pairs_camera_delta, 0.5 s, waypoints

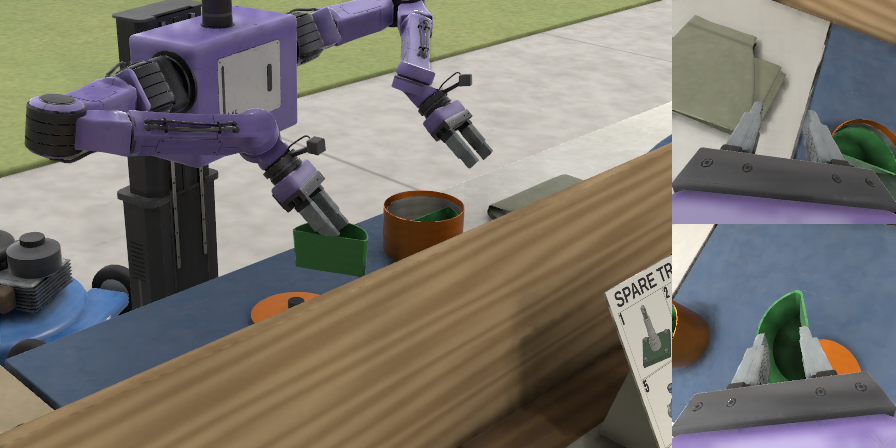R -3 6 1798, 64 76 10, -32 38 -86, 40. L 291 -140 2121, 63 77 -14, -58 34 -74, 52. Base. Camera 902, 0 -91 -41

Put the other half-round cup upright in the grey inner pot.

R: position x=+70 y=-63 z=+92 rotation rx=+0.2 ry=-23.1 rz=-10.7 grip=+5 | L: position x=+1 y=-1 z=+0 | base forward=+0 left=+0 turn_left=+0.0
